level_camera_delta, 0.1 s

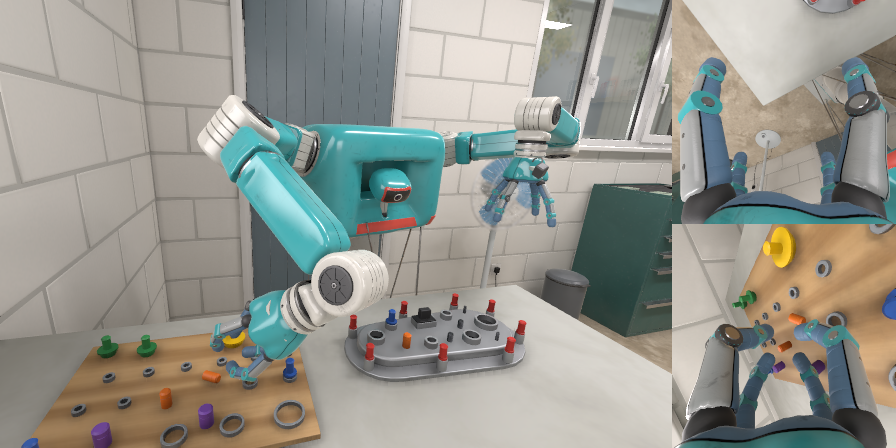R -131 296 386, -72 64 27, 16 52 -84, 31, tips 0 -23 123, 22 0 123, 0 22 123, -23 0 123. L 417 161 705, 0 100 0, -86 0 -50, 126, tips 0 73 123, 73 0 123, 0 -73 123, -73 0 123. Base. Camera 1253, 1 27 96, 100 -4 0

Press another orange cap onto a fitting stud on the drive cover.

R499508499503494501500t500500500i500500500m500500500r500500500 L500500500500500500500 B500500500
